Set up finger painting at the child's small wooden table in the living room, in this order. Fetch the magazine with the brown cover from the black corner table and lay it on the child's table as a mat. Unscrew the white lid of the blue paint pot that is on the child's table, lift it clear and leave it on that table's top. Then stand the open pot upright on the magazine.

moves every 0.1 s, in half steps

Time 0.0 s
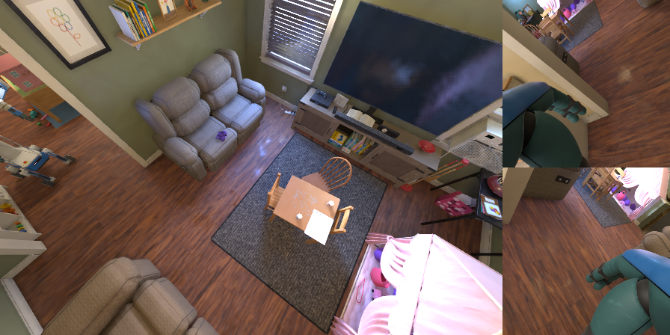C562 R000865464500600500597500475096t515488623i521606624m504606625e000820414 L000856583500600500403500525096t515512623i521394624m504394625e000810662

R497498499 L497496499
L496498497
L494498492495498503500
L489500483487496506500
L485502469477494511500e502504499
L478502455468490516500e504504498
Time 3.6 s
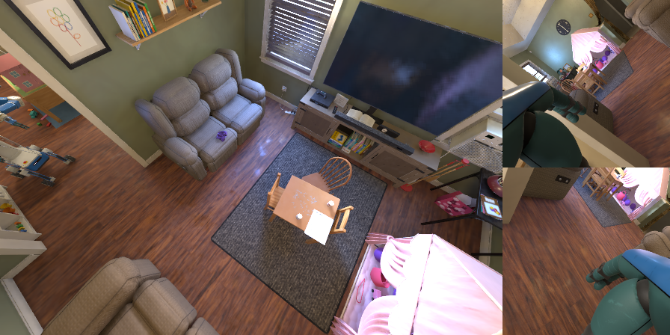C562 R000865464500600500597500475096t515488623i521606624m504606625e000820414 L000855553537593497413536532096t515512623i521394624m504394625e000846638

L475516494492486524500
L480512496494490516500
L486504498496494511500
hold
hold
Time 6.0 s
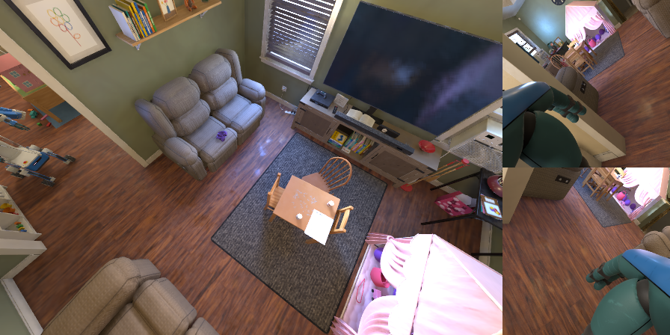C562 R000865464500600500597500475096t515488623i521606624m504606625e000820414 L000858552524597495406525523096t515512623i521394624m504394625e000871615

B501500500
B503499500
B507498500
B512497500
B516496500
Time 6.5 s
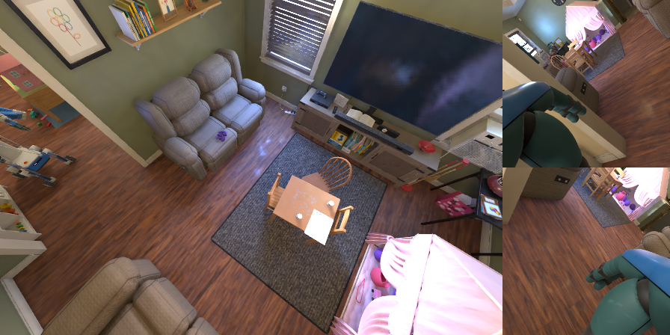C562 R000864463500600500597500475096t515488623i521606624m504606625e000820412 L000858550525597495406525523096t515512623i521394624m504394625e000871613

B520495501
B523494501
L498498501 B527493501
B531492501
B535491501
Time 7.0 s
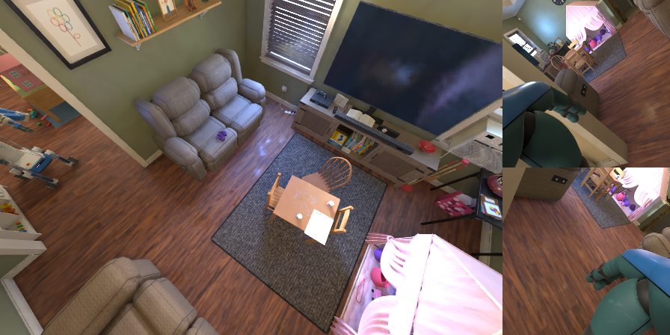C562 R000864456500600500597500475096t515488623i521606624m504606625e000820406 L000858544525597495406525523096t515512623i521394624m504394625e000871607

B538490501
B541489501
B545489501
B549488501
B552487501
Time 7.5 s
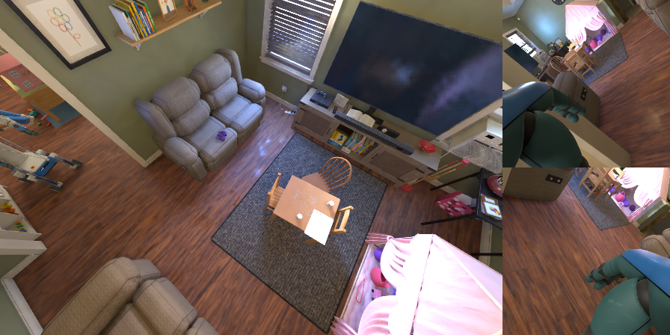C562 R000864446500600500597500475096t515488623i521606624m504606625e000820396 L000858534525597495406525523096t515512623i521394624m504394625e000871597

B555486501
B557485501
B560484501
B563484502
B564484502
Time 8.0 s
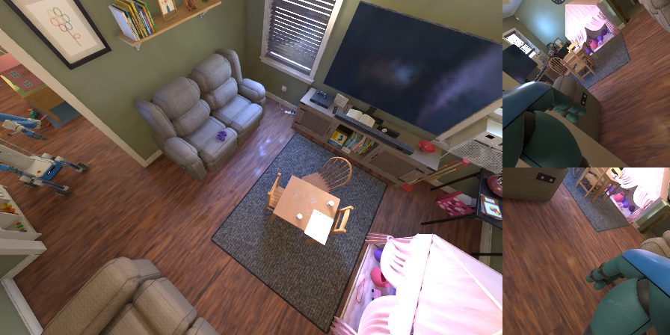C562 R000865432500600500597500476096t515488623i521606624m504606625e000820381 L000858520525597495406525522096t515512623i521394624m504394625e000871582

B566483502
B569482502
B570482502
B572482501
B574481501
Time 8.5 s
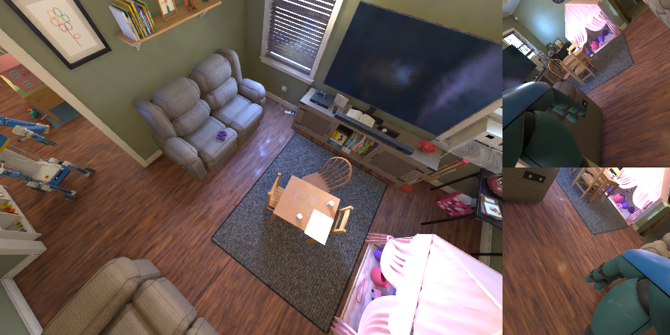C562 R000865413500600500597500476096t515488623i521606624m504606625e000820363 L011858501525597495406525522096t515512623i521394624m504394625e000871565

B574481502
B575481502
B576481502
B578480502
B577480502
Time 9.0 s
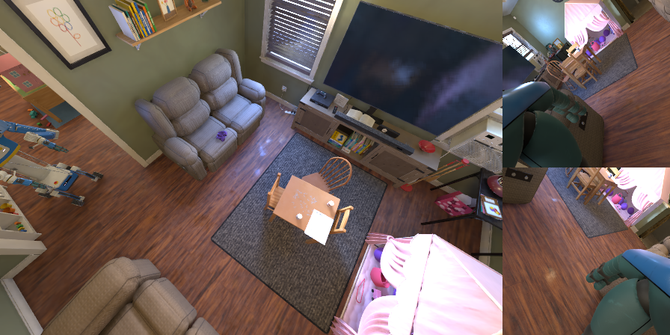C562 R028865397500600500597500477096t515488623i521606624m504606625e000820345 L043858485525597495405525521096t515512623i521394624m504394625e000871547

B577480502
B576480502
B577480502
B577480502
B576481502
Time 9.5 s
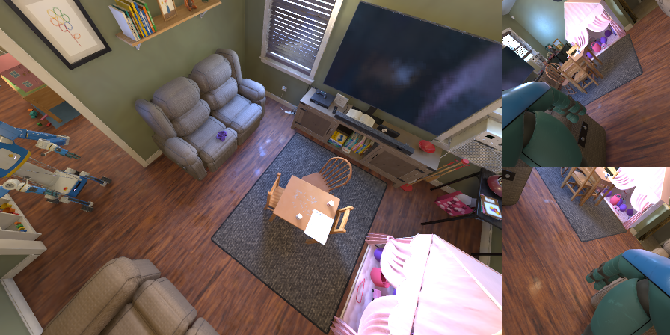C562 R069865376500600500597500478096t515488623i521606624m504606625e000820325 L083858465525597496405525520096t515512623i521394624m504394625e010871528

B574481501
B573482501
B572482502
B572482502
B570482502
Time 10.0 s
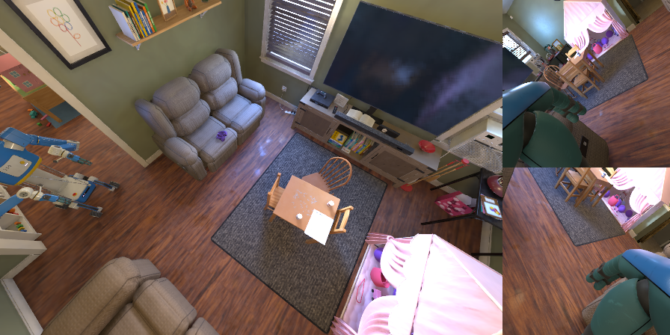C562 R100865361500600500598500478096t515488623i521606624m504606625e015820308 L114858450525597496405525520096t515512623i521394624m504394625e044871510

B568482502
B565483502
B564484501
B561485501
B559485501
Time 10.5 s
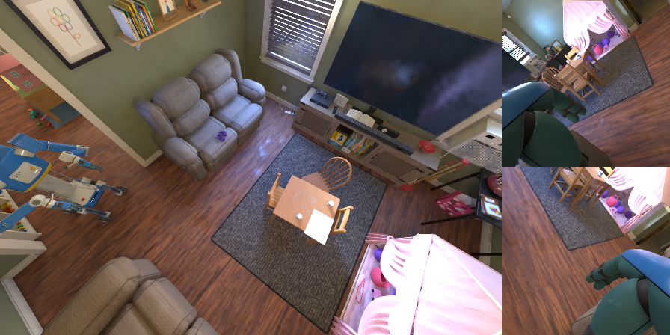C562 R135865345500600500598500479096t515488623i521606624m504606625e047820293 L148858433525597496405525519096t515512623i521394624m504394625e075871495

B555485502
B552486501
B550487501
B546489501
B543489501
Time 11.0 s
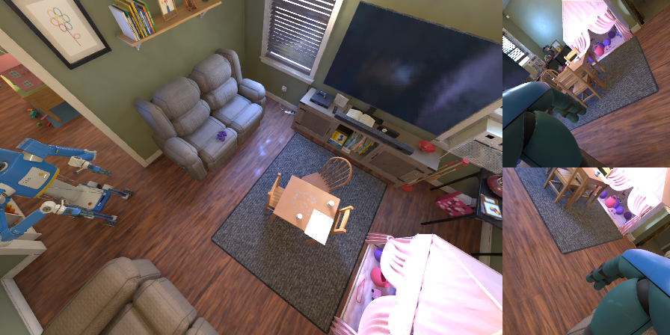C562 R159865333500600500598500479096t515488623i521606624m504606625e072820280 L172858422525597496405525519096t515512623i521394624m504394625e099871483

B539490501
B536491501
B532492501
B529493501
B525494501
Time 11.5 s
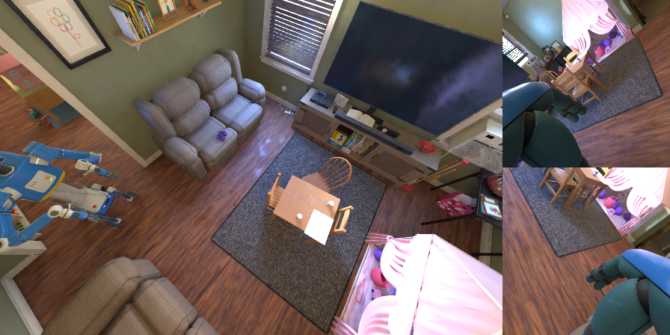C562 R175865326500600500598500480096t515488623i521606624m504606625e090820272 L188858415525597496405525518096t515512623i521394624m504394625e116871475

B520495500
B516495500
B513496500
B509498501
B505499500
